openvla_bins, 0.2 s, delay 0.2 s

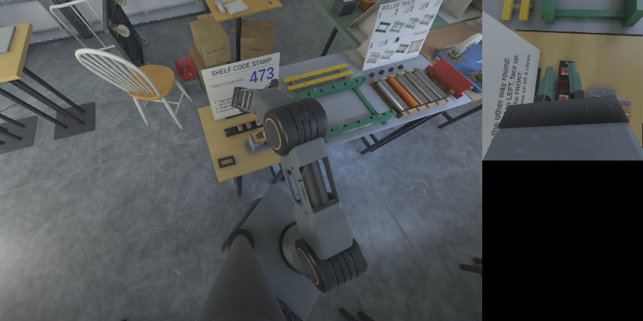R 133 -254 736, 70 -11 71, 51 77 -38, 21. Base. Camera 1525, 0 -37 -93

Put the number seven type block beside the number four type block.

126 132 123 114 108 82 33 128 128 128
